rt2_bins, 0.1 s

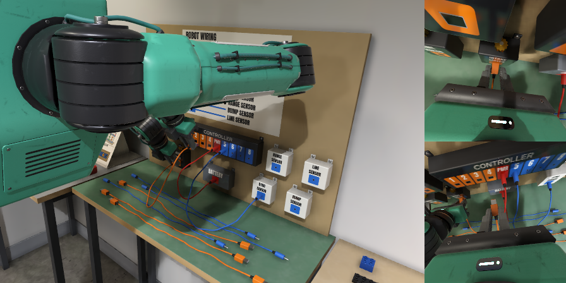R 563 38 1022, 58 0 -82, -1 -100 0, 15. L 646 193 884, 58 0 -81, -1 -100 0, 22. Base. Camera -146 -589 1385, 75 57 -35, 62 -79 5

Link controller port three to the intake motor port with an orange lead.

0 128 128 128 128 128 128 254 122 128 131 128 128 128 204 128 128 128
